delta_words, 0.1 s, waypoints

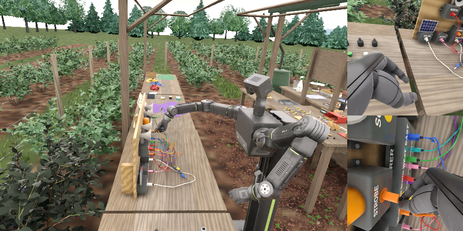R -100 705 1528, -62 32 -71, -2 91 42, 0, tips 10 38 104, 13 46 106, 5 38 52, -9 35 47, -18 35 43. L 333 717 887, 1 66 75, 97 -17 14, 11, tips 13 -23 105, 13 -57 106, 5 -37 62, -9 -33 55, -18 -33 50. Base. Camera 1739, 2 35 94, 100 -5 0

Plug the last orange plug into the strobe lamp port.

R right 5 down 1 away 1 tipleft 1t504515494i504481492m500500500r500500500l501499501 L left 2 down 1 tipaway 0t500500500i500500500m500500499r500500500l500500499 B500500500
